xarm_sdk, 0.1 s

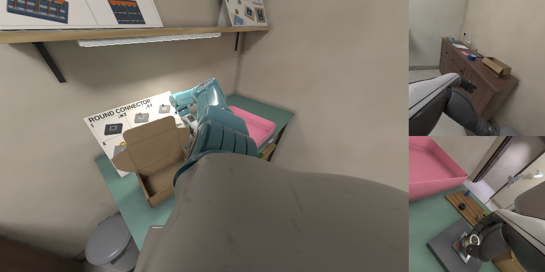R 184 -678 68, 0 0 -100, -76 65 0, 17, tips 16 30 124, 24 62 125, 6 62 125. L 415 194 145, 38 -77 -52, -86 -50 11, 96, tips 15 12 123, 21 -106 124, 4 -106 125. Base. Head -86 39. Camera 86 -85 564, 6 -77 -63, -100 -8 0
right.set_servo_cartesian([184.1, -678.1, 68.4, 179.9, 0.0, -130.2])
right.set_gripper_position(153)
right.move_thumb(15.7, 30.0, 123.8)
right.move_index(24.2, 62.4, 125.5)
right.move_middle(6.3, 62.1, 125.1)
left.set_servo_cartesian([415.5, 193.7, 145.4, 168.0, -57.7, -49.8])
left.set_gripper_position(850)
left.move_thumb(15.1, 11.9, 123.1)
left.move_index(21.2, -105.6, 124.3)
left.move_middle(4.1, -106.1, 125.3)
base.move(0.0, 0.0, 0.0)
head.move(-85.5, 39.4)

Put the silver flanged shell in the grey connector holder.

right.set_servo_cartesian([185.1, -678.8, 66.5, 179.8, 0.0, -129.0])
right.set_gripper_position(24)
right.move_thumb(17.2, 47.2, 118.4)
right.move_index(22.5, 52.0, 121.7)
right.move_middle(6.0, 53.6, 121.1)
left.set_servo_cartesian([415.3, 193.8, 145.4, 168.0, -57.7, -49.8])
base.move(-0.1, 0.0, 0.0)
